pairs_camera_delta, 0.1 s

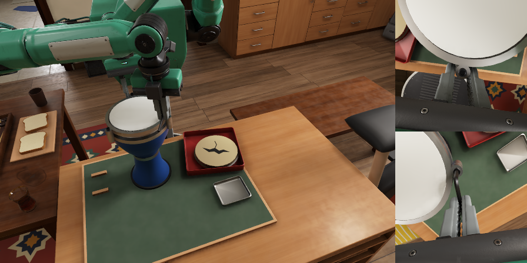R -88 -45 694, 5 73 68, 99 5 -13, 4. L -203 -110 843, 14 91 39, -95 23 -19, 17. Base. Camera 753, -4 -74 -68

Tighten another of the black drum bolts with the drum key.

R: position x=-6 y=+0 z=+3 rotation rx=+0.4 ry=+6.2 rz=+6.5 grip=-4 | L: position x=+0 y=+0 z=+1 rotation rx=+0.0 ry=-0.4 rz=+0.0 grip=-17 | base forward=+0 left=+0 turn_left=+0.0
